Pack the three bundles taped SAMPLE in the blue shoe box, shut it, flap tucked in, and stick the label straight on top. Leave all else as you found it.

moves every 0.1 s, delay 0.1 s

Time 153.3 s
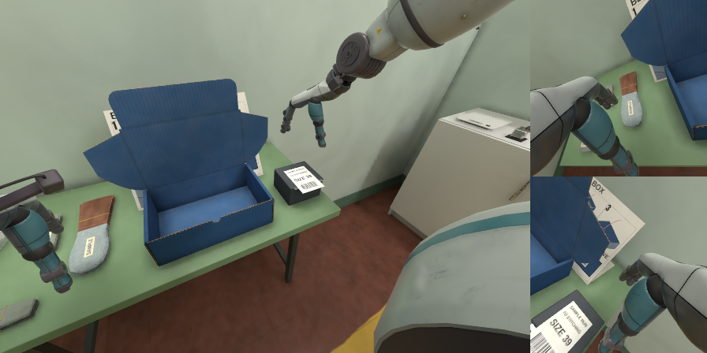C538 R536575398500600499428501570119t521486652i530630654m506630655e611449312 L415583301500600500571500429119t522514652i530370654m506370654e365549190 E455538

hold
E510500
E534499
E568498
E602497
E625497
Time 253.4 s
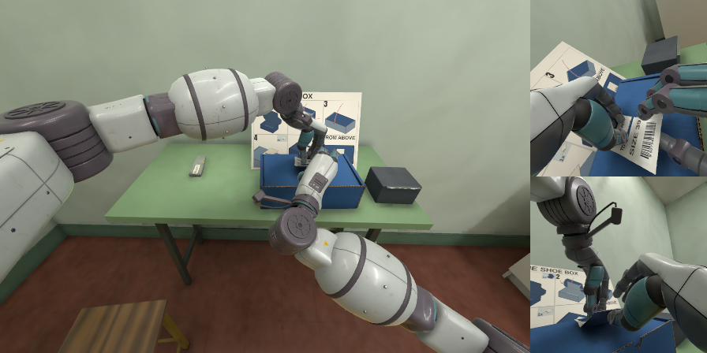C537 R543584375519539590558422521026t522533654i530579654m505579654e614625273 L544590398500600503419502442015t523460654i530425655m505424654e422540327 E502537

R500497480t499502499e503502493
R501497481t499500500e503502493 Lt498501499
R501498488t499499500e502501496
R501500496
Lt498500500
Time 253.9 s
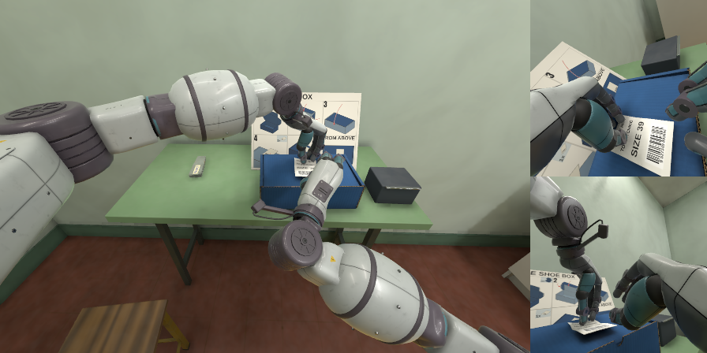C537 R543582366519539590559422522022t522537653i530579654m505579654e616627270 L544591398500600504419502442016t522461653i530425654m505424654e422541328 E502537

Lt499498500i500501500m501501500
Lt500494499i500503499m501502499
Lt500491498i500505499m500503499
R500502503 Lt500492498
Lt499500501i500497501m500499501
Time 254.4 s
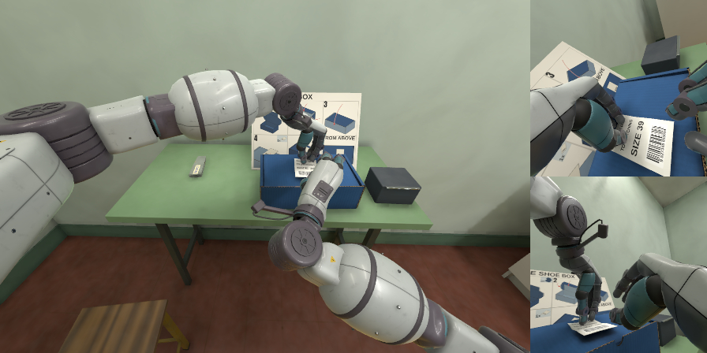C537 R543582366519539590559422522022t522537653i530579654m505579654e616627270 L544591398500600503419502442011t523459653i530428654m506426654e422541328 E502537

Lt498502501
Li500495501m500498501
Lt498502501i500496501
Lt498502501
L499509501501499500500
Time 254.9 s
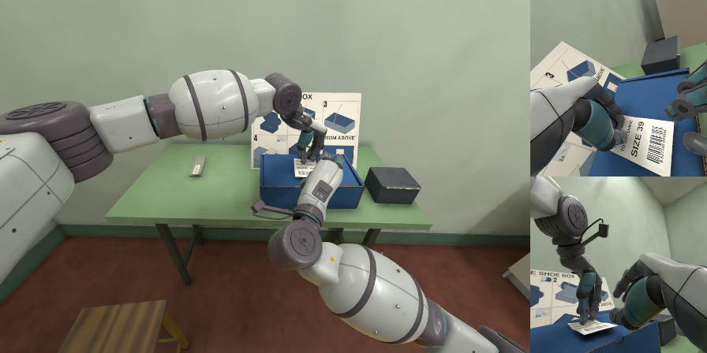C537 R543582367519539590559422522022t522537653i530579654m505579654e616627270 L544591398500600503419502442014t522459653i530425654m506425655e422541328 E502537

L500509501501497500500
L500509502500495500500
L500509502500494500500t498503500
L499509502500495500500e499498500
L499509501501495500500
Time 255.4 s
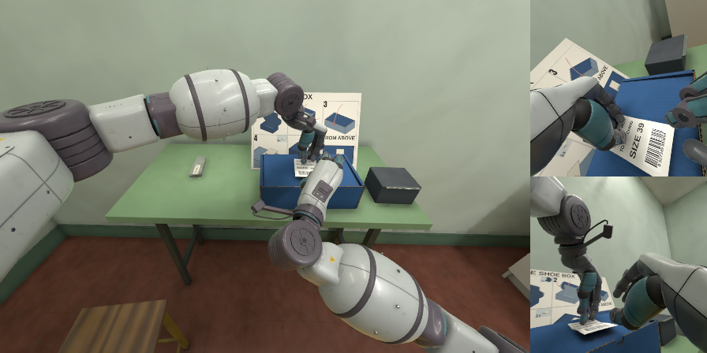C537 R543582367519539590559422522022t522537653i530579654m505579654e616627270 L544590398500600503423502436015t520459653i530425655m506425655e422540328 E502537

L499509501t500502500i500497501
hold
hold
Lt501502501
R503498497 L499508504500502500500t502502501
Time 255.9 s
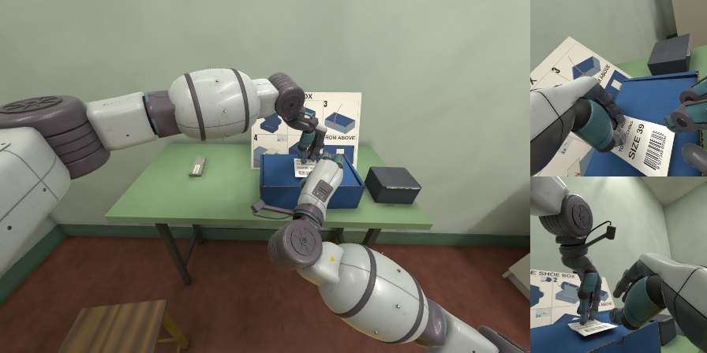C537 R543582367519539590559422522022t522537653i530579654m505579654e616627270 L544590398500600504425503434015t520460653i530425654m506425655e422538327 E502537

R507493488 L497507507500508500500
R514487483e514494493 L496506510500510501500
R521483482e521490492 L496506511
R530482487e528486489 L497504509t497500500
R538485492e534484484 L497499505500500500500
